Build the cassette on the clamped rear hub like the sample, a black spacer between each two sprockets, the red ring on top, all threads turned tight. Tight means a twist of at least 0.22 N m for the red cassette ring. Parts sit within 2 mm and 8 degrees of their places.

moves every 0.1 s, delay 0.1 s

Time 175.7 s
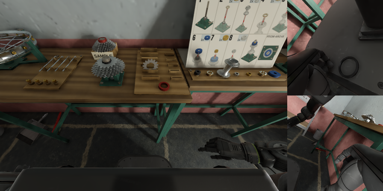C552 R566618264458591500415460534036t513506604i513573605m505537563r492534556l482533550e619550198 L447724211498600497442497418030t512491591i513432591m505463562r492466555l482467550e408618227 E500552

Li499497501
Lt501500500
Li499496501
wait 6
L503501498
L506501496i499497502
L510501494
L512501492i499499502
L513502491
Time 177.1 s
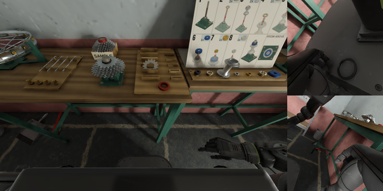C552 R566618264458591500415460534036t513506604i513573605m505537563r492534556l482533550e619550198 L448724210498600497442497418032t513491591i512429591m505463562r492466555l482467550e409619227 E500552

L512502491
L511502492
L508502494i500501501
L506502496
hold
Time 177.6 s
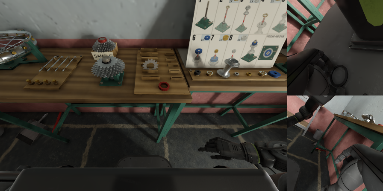C552 R566618264458591500415460534036t513506604i513573605m505537563r492534556l482533550e619550198 L453724207499600498443497418032t513491591i512429592m505463562r492466555l482467550e411620224 E500552

hold
Li500501500
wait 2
Li500501501
hold
Lt500495500i500505501
hold
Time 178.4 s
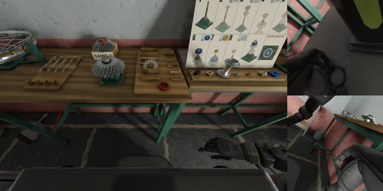C552 R566618264458591500415460534036t513506604i513573605m505537563r492534556l482533550e619550198 L454724207499600497443497418031t513491591i513430591m505463562r492466555l482467550e412620224 E500552

hold
Lt501496500i501505500
Li501505500
Li501505500
Lt500502500i500501500
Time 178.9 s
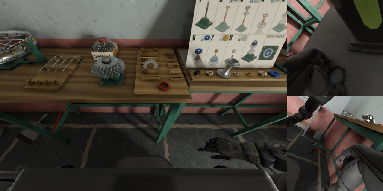C552 R566618264458591500415460534036t513506604i513573605m505537563r492534556l482533550e619550198 L454724207498600497442497418023t514485591i514436591m505463562r492466555l482467550e412620224 E500552

Lt499499499i500503499m500500499r500500499l501500499
Lt500498499i501504499m500500497r500500497l501500498
Lt500496499
Li500504500m500500497l501500498
Lm500500497r500500498l500500498
Lr500500498
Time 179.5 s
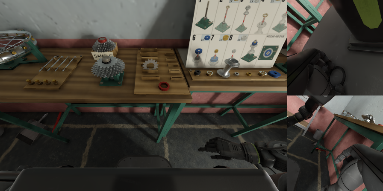C552 R566618264458591500415460534036t513506604i513573605m505537563r492534556l482533550e619550198 L454724207498600497442497418023t513485590i514436591m505463559r492466553l483467548e412620224 E500552

Lm500500497r500500498l500500498
hold
Lm500500498r500499498l500499499
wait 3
Lt501496499m500499499r499499499l500499499
hold
hold
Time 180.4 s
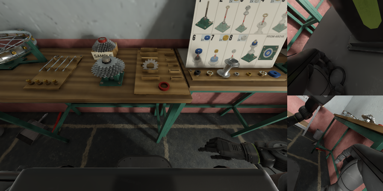C552 R566618264458591500415460534036t513506604i513573605m505537563r492534556l482533550e619550198 L454724207498600497442497418023t513485591i513436591m505463555r492465549l482466545e412620224 E500552

L500499500
L500496500
L500493500
L500491501
L500490501
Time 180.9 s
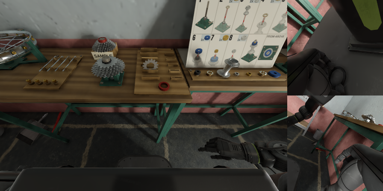C552 R566618264458591500415460534036t513506604i513573605m505537563r492534556l482533550e619550198 L454723207498600497442496418023t514485590i513436592m505462554r491465548l482465544e411619224 E500552

L499489500t500496499i501505498
L500489500
L500488500
L500488500
L500489500
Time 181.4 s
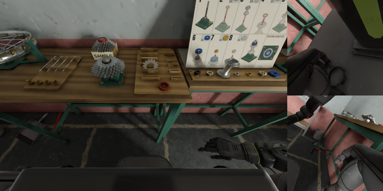C552 R566618264458591500415460534036t513506604i513573605m505537563r492534556l482533550e619550198 L454719207498600497442496418023t514485590i514436591m505462554r491465548l482465544e407617225 E500552

L499492500
hold
hold
hold
L500500500
R499498500 L500498500
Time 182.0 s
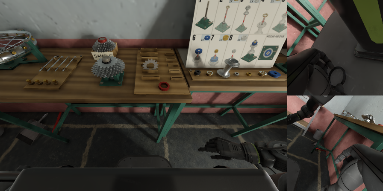C552 R566618264458591500415460534036t513506604i513573605m505537563r492534556l482533550e619550198 L454716207498600497442496418023t514485590i514436591m505462554r491465548l482465544e405616225 E500552

R500495500e500496499 L500495500e501497502
R500490500e500491500 L500490500e501492502
R500485501e500486500 L500485500e502486501
R499481501e500481500 L500481500e502481500
R499476500e500476500 L500477500e501476500
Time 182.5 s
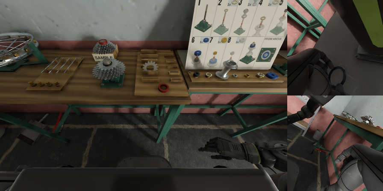C552 R566618264458591500415460534036t513506604i513573605m505537563r492534556l482533550e619551198 L454715207498600497442497418023t514485590i514436591m505462554r491465548l482465544e405617226 E500552

R500472500e500473500 L500472500e500473500
R500468500e499470499 L500468500e498470500
R500466500e499469498 L500466500e496469500
R499468500e499470499 L500469500e498471500
R499470500e500471499 L499470500e498472500
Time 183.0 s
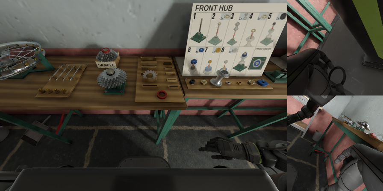C552 R566617264458591500415460534036t513506604i513573605m505537563r492534556l482533550e619551197 L454714207498600497442496418023t514485590i514436591m505462554r491465548l482465544e404617226 E500552

R499472501e500473500 L499472500e499473500
R500474501e500474500 L500473501e500474500
R500473501e500474500 L500474501e501474500
R500472500e500473500 L500473500e501473500
R500473500e500472500 L500473500e501473500
